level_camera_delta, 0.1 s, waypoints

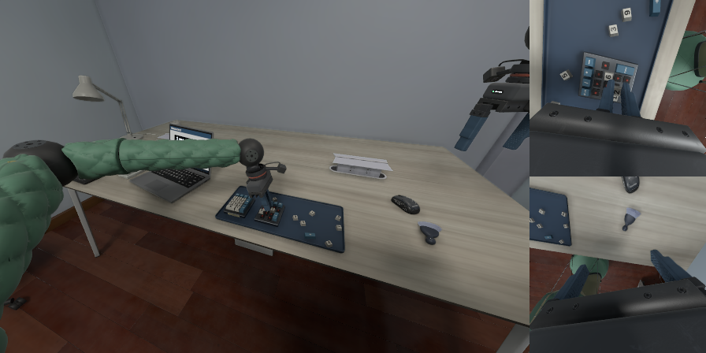R 499 147 374, 0 100 0, 100 0 6, 110. L 11 426 489, 28 95 -11, -33 -1 -94, 14. Camera 1238, 0 53 85, 100 0 0

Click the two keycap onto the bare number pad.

R499500500500500500500 L500510500500500500487
